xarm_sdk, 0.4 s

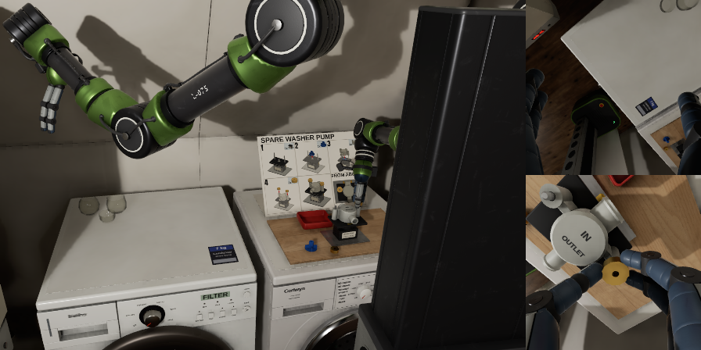R 632 -148 135, 6 -2 -100, 91 -42 7, 17, tips 0 -18 144, 12 15 146, -12 18 146. L 517 681 466, 10 2 -99, 81 -58 7, 126, tips 0 75 145, 12 -74 147, -12 -74 147. Base. Camera -576 375 772, 91 -15 -40, -15 -99 3
right.set_servo_cartesian([632.4, -148.5, 134.7, 176.1, -0.4, 65.3])
right.set_gripper_position(116)
right.move_thumb(0.0, -17.7, 144.2)
right.move_index(11.5, 15.4, 146.1)
right.move_middle(-11.5, 17.6, 145.9)
left.set_servo_cartesian([517.0, 680.6, 466.4, 175.8, -4.1, 55.0])
left.set_gripper_position(850)
left.move_thumb(0.0, 75.2, 145.4)
left.move_index(11.5, -74.1, 146.5)
left.move_middle(-11.5, -74.1, 146.5)
base.move(0.0, 0.0, 0.0)

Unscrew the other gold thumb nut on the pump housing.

right.set_servo_cartesian([629.3, -151.8, 134.5, 176.7, 0.1, 124.7])
right.set_gripper_position(15)
right.move_thumb(0.0, -7.9, 140.6)
right.move_index(11.5, 7.9, 143.7)
right.move_middle(-11.5, 9.6, 143.1)
left.set_servo_cartesian([517.0, 680.2, 466.7, 175.9, -4.1, 55.0])
